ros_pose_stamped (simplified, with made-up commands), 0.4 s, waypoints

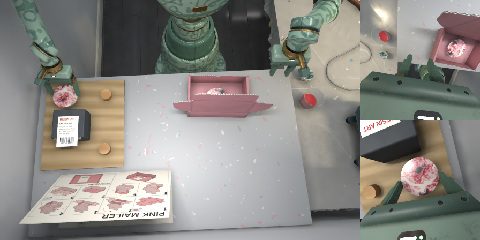R 358 -583 50, 40 -9 -91, -21 -98 0, 94. L 487 206 203, 13 -3 -99, -20 -98 0, 40. Base. Camera 820 -189 1086, -25 3 -97, 18 98 -1
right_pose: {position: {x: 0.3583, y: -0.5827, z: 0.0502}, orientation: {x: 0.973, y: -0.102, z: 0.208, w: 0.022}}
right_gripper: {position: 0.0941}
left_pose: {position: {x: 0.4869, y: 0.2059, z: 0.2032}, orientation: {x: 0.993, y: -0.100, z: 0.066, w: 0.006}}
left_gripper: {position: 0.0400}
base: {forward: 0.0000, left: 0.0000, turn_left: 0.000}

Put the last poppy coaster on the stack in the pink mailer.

right_pose: {position: {x: 0.3579, y: -0.5813, z: 0.0883}, orientation: {x: 0.973, y: -0.099, z: 0.209, w: 0.023}}
right_gripper: {position: 0.0842}
left_pose: {position: {x: 0.4870, y: 0.2064, z: 0.2031}, orientation: {x: 0.992, y: -0.102, z: 0.071, w: 0.007}}
base: {forward: -0.0002, left: 0.0002, turn_left: 0.000}
